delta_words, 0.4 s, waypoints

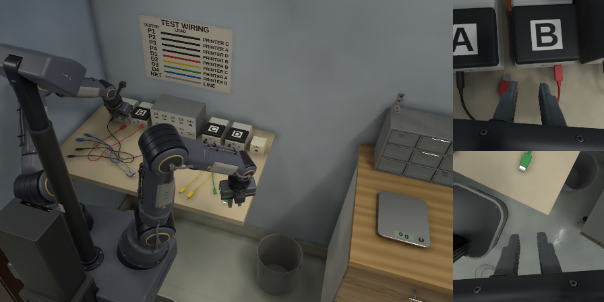R 55 981 847, -5 98 20, 98 0 20, 22. L -421 1042 1391, 19 90 38, 89 0 -45, 26. Base. Camera 1116, 2 66 75, 100 -3 0

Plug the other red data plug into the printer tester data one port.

R right 0 L left 37 down 15 away 12 cw 7 open 1 B500500500
